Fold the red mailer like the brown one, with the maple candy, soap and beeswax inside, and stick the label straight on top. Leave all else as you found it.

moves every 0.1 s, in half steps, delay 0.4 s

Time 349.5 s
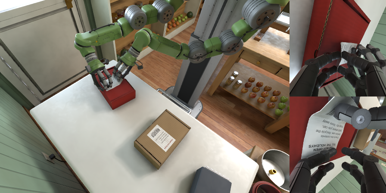C554 R453662384545563437563427473008t519491643i518516647m482516646r482484647e490606459 L467661403445574462460436434000t519514645i518499644m482493646r482506646e576634429

Rt500473507 Lt500502501i500487502m500489501
Rt500472507 Lt500499501m500490501
Rt500471507 Li500495501m500492501
Rt501470507
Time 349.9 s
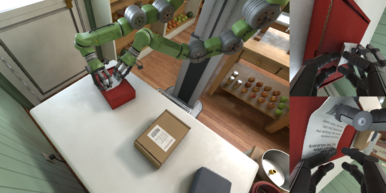C554 R453662384545563437563427472009t519491644i518516647m482516646r482484647e490605459 L467661403445574462460436434005t519517645i518496644m482490646r482509646e576634429

Rt501469507 Lm500497500
Rt501468507 Lm500498500
Rt501467506 Lm500499500
Lm500500501
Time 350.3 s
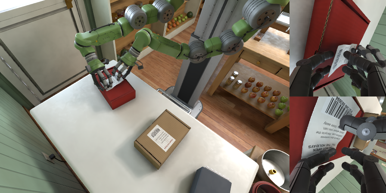C554 R453662384545563437563427472010t518490644i518516647m482516646r482484647e490605459 L467661403445574461460436434019t519519647i518483646m482479646r482518646e576634429

Rt500467506 L505498503
Rt500467506 L513496505m500501500
Rt500466506 L520496509m500501500
L523494513
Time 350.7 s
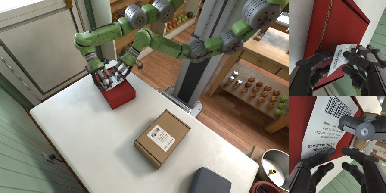C554 R453662384545563437563427472011t519489645i518516647m482516646r482484647e490605459 L467661403445574461460436434020t519518647i518482647m482478646r482518646e576634429

Rt500465506 L521492512496510495500m500496500
Rt500465506 L517488507489516491500m500498500
L512492500485518489500
Rt500466505 L510494499486520488500m500501500
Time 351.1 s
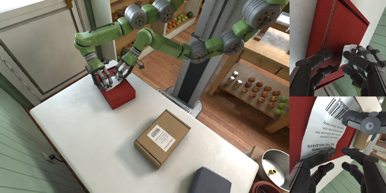C554 R453662384546563437563427472011t519489645i518516647m482516646r482484647e490605459 L469661404445574461461436434020t519518647i518482647m482484647r482518646e578635429

L511496497485520487500
L508494498485518489500
Rt501465506 L505494498491512492500
hold
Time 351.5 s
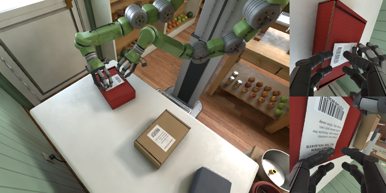C554 R453661384545563437563427472013t518487645i518516647m482516646r482484647e490605459 L473659406445574461452434442020t519518647i518482647m482481647r482518646e580636430

hold
hold
hold
hold
